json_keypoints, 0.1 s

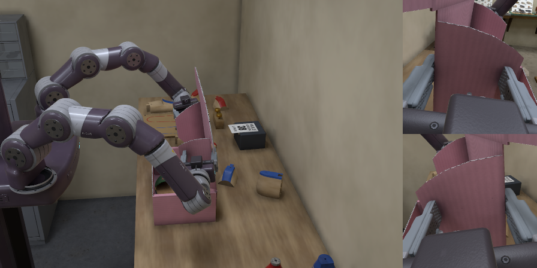R 547 -122 245, 14 99 2, 98 -15 14, 80. L 548 129 245, 13 -99 2, -98 -13 -14, 80. Base. Camera 421 -1293 949, 10 88 -47, 99 -11 0
{"right": {"points": [529.5, -240.5, 242.9, 497.7, -114.4, 238.1, 596.0, -129.1, 252.3]}, "left": {"points": [531.9, 247.6, 243.3, 498.5, 122.0, 238.3, 597.0, 135.4, 252.1]}, "base": [0.0, 0.0, 0.000]}

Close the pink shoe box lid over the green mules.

{"right": {"points": [518.2, -240.9, 235.1, 485.1, -115.5, 225.7, 581.1, -128.2, 250.8]}, "left": {"points": [520.6, 247.9, 234.6, 485.9, 122.9, 225.8, 582.1, 134.5, 250.5]}}
